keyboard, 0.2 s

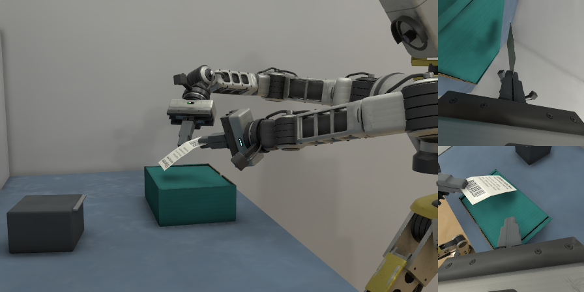R -85 193 1241, -19 71 -68, -96 0 27, 0. L -29 171 1126, -80 17 57, -29 -95 -12, 0. Base. Camera 329, 0 16 99, 100 0 0

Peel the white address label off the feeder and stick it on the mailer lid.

L> a4 f5 w14 k1 e2 l1 x1
